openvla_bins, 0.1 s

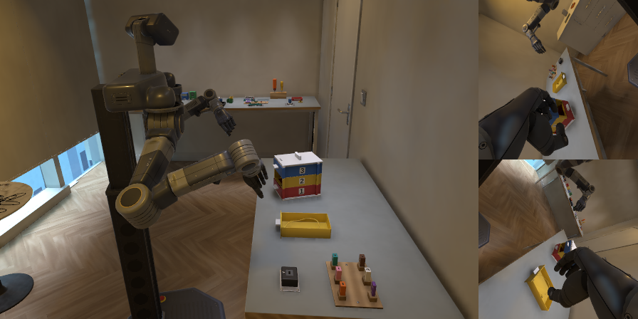R 62 100 1052, 43 75 51, -22 -46 86, 33, tips 15 23 124, 21 71 126, 4 71 125, -12 71 121, -28 74 109. L -46 -119 1628, 47 84 27, -15 -23 96, 12, tips 17 -28 106, 18 -66 108, 6 -43 74, -10 -40 66, -22 -39 59. Base. Camera 1570, -4 -93 -36

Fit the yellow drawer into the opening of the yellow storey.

128 128 128 128 128 128 88 128 128 128 128 128 128 128 128 128 128 128 128 128 128 128 128 128 128 128 128 128 32 128 128 128 128 128 128 128 128 128 128 128 128 128 128 128 128 128 128
